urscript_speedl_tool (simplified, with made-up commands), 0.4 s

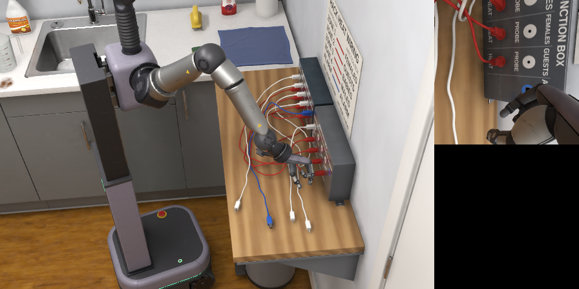R 212 1241 1149, 21 82 -53, 93 1 38, 12, tips 13 22 105, 13 57 105, 6 37 62, -8 34 55. Base. Camera 1328, -4 68 73, 100 5 0

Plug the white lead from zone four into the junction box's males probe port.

speedl(in_tool([-0.097, -0.048, 0.174, 0.33, 0.00, 0.48]), a=5)
rq_move(217)
set_thumb([0.000, 0.000, 0.000])
set_index([0.000, 0.000, 0.000])
set_middle([0.000, 0.000, 0.000])
set_ring([0.000, 0.000, 0.000])
set_base([0.000, 0.000, 0.000])
